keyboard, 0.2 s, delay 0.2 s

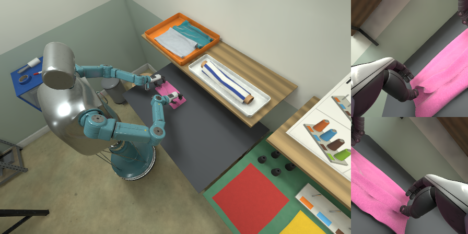R -124 1034 745, 25 95 18, 77 -31 57, 30, tips 15 25 124, 21 70 125, 4 70 125. L -254 1034 929, 24 95 19, -77 31 -56, 30, tips 14 -24 124, 22 -70 126, 4 -70 125. Base. Camera 1073, -11 86 50, 99 13 0

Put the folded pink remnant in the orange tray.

R> d5 w4 z4 thumb 0 -2 0 index 0 2 0 middle 0 2 0 L> d5 w4 z4 thumb 1 2 0 index -1 -2 -1 middle 1 -2 0
